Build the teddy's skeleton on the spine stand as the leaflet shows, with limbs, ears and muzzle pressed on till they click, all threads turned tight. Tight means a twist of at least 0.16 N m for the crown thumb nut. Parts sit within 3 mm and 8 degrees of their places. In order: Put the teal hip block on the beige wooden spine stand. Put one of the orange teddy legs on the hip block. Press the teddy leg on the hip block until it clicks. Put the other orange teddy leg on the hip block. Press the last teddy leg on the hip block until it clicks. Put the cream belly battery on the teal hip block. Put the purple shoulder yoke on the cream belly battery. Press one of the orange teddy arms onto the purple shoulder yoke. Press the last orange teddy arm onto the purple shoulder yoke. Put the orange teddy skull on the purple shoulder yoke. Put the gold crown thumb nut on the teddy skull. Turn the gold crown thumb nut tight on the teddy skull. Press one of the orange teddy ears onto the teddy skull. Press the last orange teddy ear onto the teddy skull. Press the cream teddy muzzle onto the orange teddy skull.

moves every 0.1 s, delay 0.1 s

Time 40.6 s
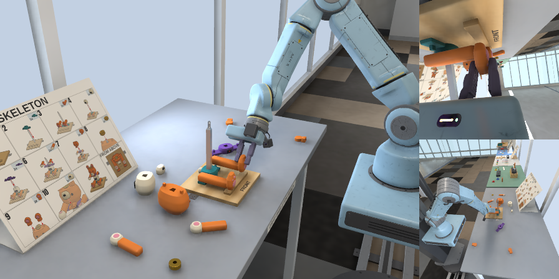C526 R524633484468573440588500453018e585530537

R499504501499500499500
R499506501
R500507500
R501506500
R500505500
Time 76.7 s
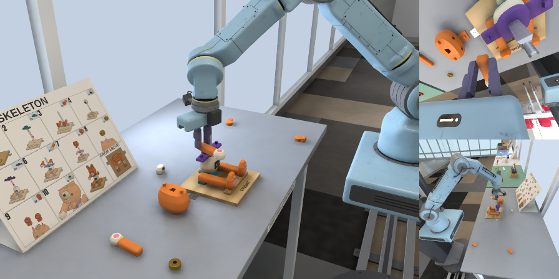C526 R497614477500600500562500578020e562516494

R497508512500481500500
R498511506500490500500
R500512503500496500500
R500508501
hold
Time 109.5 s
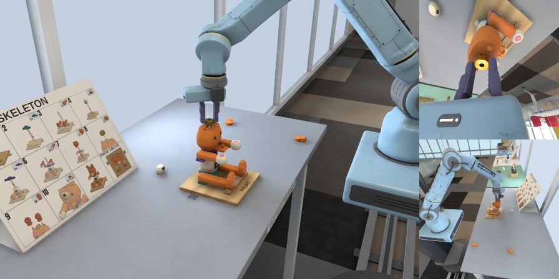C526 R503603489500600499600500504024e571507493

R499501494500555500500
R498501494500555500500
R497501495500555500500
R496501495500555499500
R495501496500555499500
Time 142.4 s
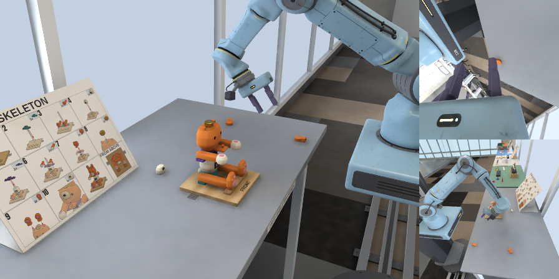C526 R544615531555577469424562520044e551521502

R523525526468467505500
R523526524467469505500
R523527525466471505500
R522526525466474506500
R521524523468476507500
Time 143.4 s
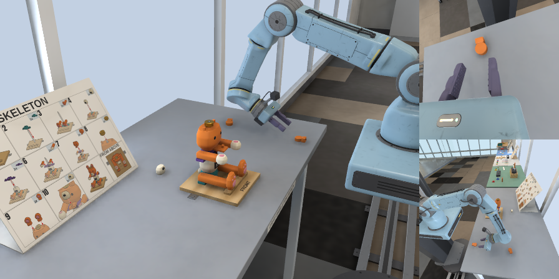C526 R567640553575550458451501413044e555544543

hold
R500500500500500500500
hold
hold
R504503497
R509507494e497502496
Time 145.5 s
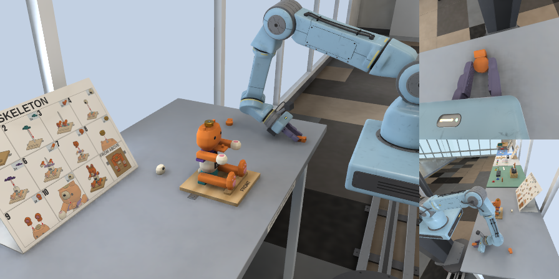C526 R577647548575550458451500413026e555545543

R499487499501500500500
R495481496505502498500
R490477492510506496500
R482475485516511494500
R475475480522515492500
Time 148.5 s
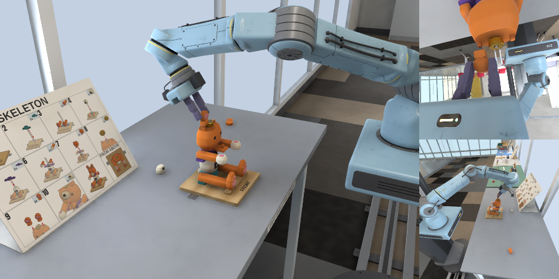C526 R497597486551582473547500588026e544541466

hold
hold
R500502500501501501500
R500505500
R500506499501500500500
R500506500
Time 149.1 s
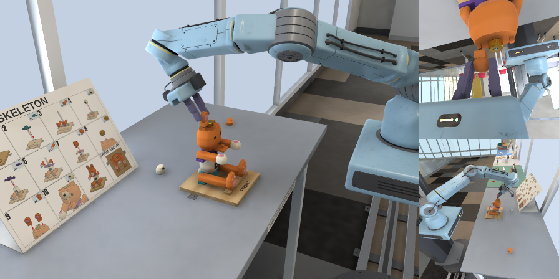C526 R497599486550582473548499588026e544542465

R500505500
R500504500
hold
hold
hold
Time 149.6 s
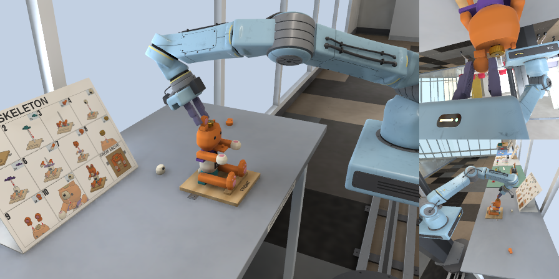C526 R497601486551582474547499588026e544543464

R501504500500499500500
R501507499501498500500
R501509499501498500500
R502512499
R502512499
R502511499
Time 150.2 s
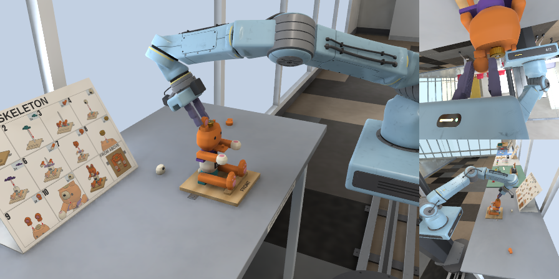C526 R497601486550583475546500589026e544544464

R502508499
R501504500
R500501500
R500498500
R500497500
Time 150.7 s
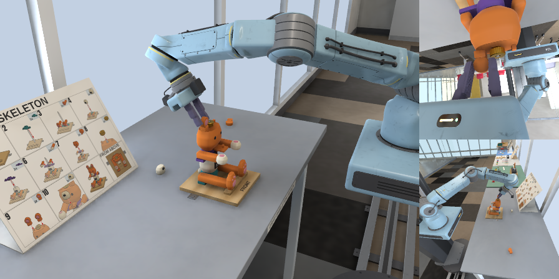C526 R497601486551582475545499589026e544543464

hold
hold
R500499500
R500499500500500500510
R500499500500500500509
hold
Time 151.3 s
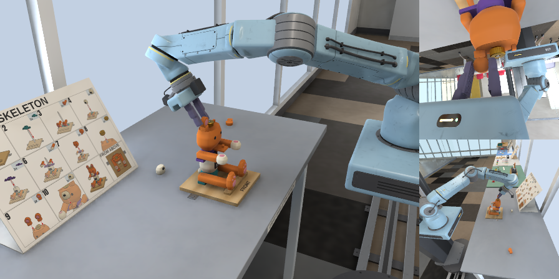C526 R497601486551583475545499589034e544543464

R500501500
hold
hold
hold
R498497502
R495492504
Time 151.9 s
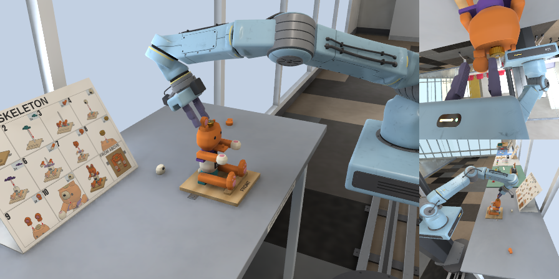C526 R497601486551583476545499589035e544543464

R491484506
R489480508500499500500e497491524
R492483510499494502500e499487523
R497489512496487505509
R502494516493477507500
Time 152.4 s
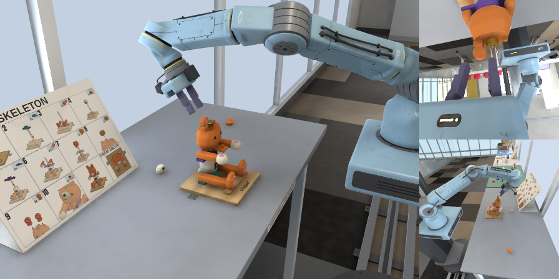C526 R493593491550584478536502593036e544538474

R506498520492469508500
R508500524491464508500
R509501525490461508500
R509503527490459506500
R509506527490458504500
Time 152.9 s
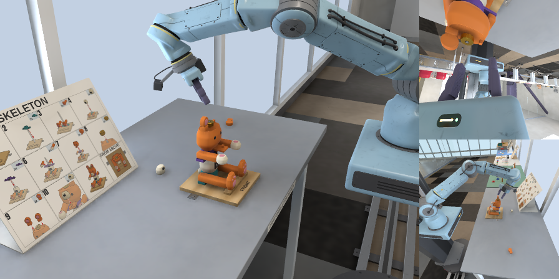C526 R498593504546589496468521592044e548528475

R508509527491457502500
R509511527492457501500
R509514526492457499500
R509516526493458496500
R508518527494458494500
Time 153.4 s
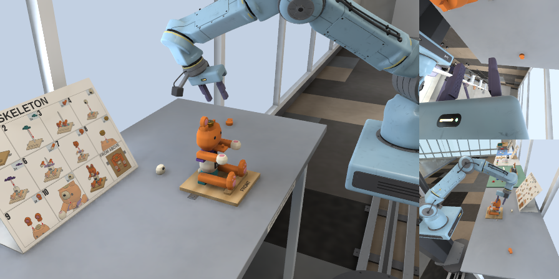C526 R503600518541590517413533536044e551521479

R508517526494458493500
R509517527494458491500
R509517526495458490500
R509518526496459488500
R509518526497460486500
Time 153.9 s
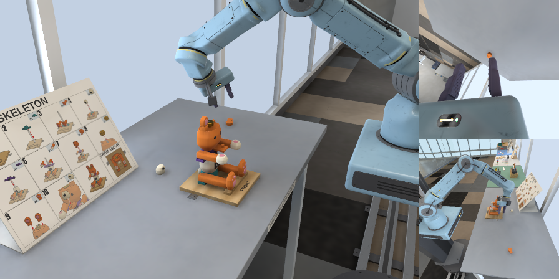C526 R508609532534586537422548460044e552519485

R509517527497461484500
R509517526498461482500
R509517526499462481500
R509518526499462479500
R509517526499464478500
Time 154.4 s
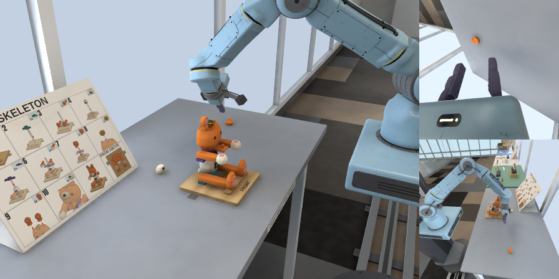C526 R513619547528578556489561421044e550522490

R509517526500465476500
R509518526501466475500
R509519526502466473500
R509519527502468472500
R509520526503469471500
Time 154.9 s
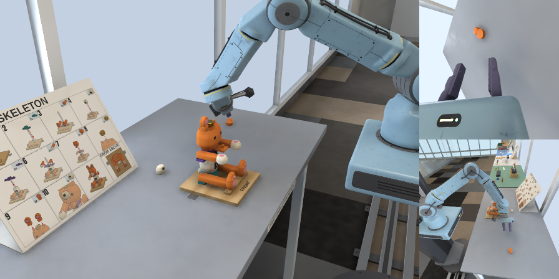C526 R518629561521566572565546439044e545530492

R509519526503471470500
R508519523504474471500
R507517522504479475500
R506516520503483479500
R505512518502489487500
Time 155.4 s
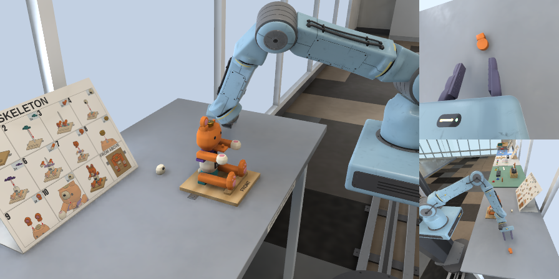C526 R522639574516552584598505478044e540545492

R503508512501495494500
R501504507
hold
R500500500
hold
R500500500
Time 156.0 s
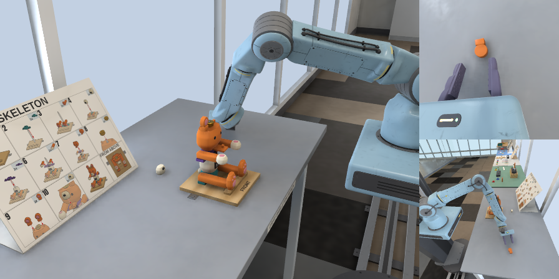C526 R523641577515551585599500483044e539548494

R501503504
R502506510
R503510517500501500500
R503513520
R501511517
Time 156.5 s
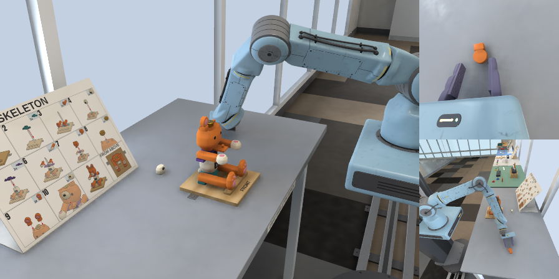C526 R524645584516551585598500482044e538552498

R498506510
R498502505
hold
hold
R500500499500500500473
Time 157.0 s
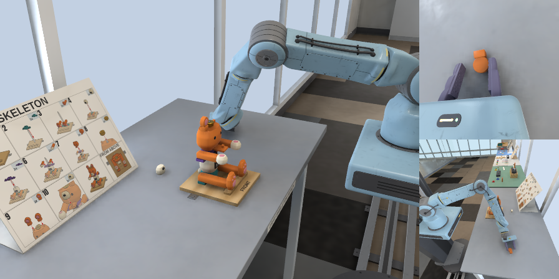C526 R524647587516551585598500482044e538554501

hold
R500500500
hold
hold
hold
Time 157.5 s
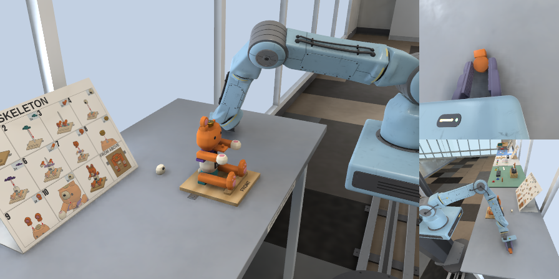C526 R524647587516551585598500482026e538554501

hold
hold
R500493500
R500486499500501501500
R499481495499504506500
R498481491498509512500
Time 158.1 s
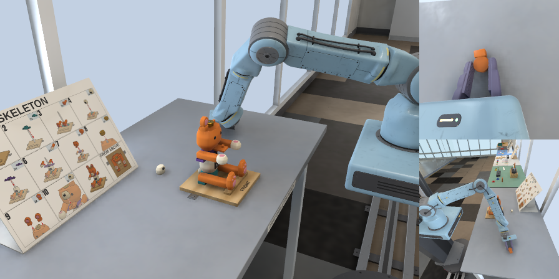C526 R524643586516551584598501481026e539549500

R497481485498515519500
R496481480497521525500
R495480476497526529500
R495480474497529531500
R495480473498532530500
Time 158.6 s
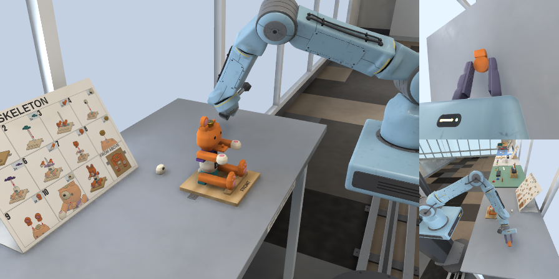C526 R521632576520562575576539447026e544534500

R494480472498534529500
R494480472498535528500
R494481473499535526500
R494482473500536524500
R494482472501538523500
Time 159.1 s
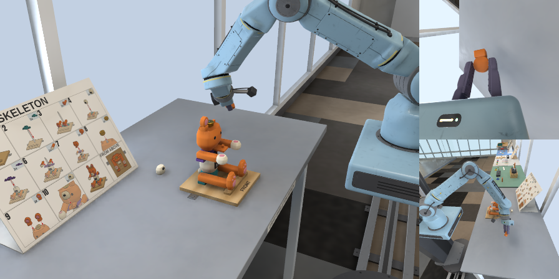C526 R518622561527576559502561421026e550522497

R495482472501539521500
R494482473502540519500
R494482473503541517500
R494482472503541516500
R494481472504542514500
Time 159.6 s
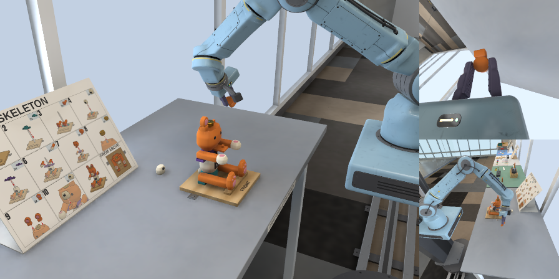C526 R515612546534585540429551452026e553517491

R495482473504543512500
R494483473505542510500
R494481472506543508500
R495481472507544506500
R495483473507543504500
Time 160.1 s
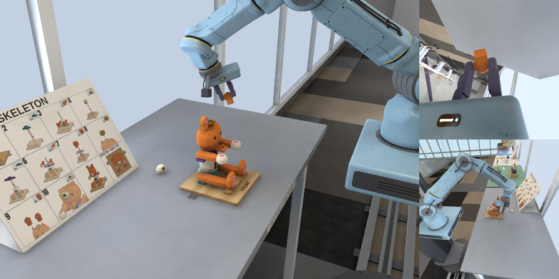C526 R511601530540590519410535526026e554517484

R494484472508544502500
R494486472508544500500
R494489472509544499500
R495491473509543497500
R494495472510543494500
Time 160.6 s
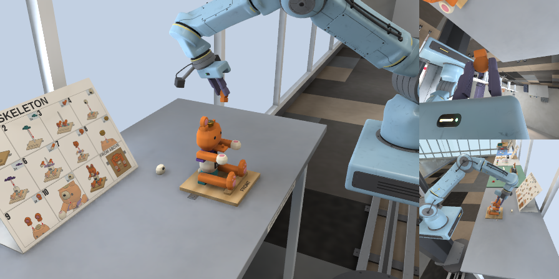C526 R508594515546589498459523588026e551521478

R494497472510543492500
R495500473510540491500
R495501476510536491500
R496504481508529491500
R497507486506520493500
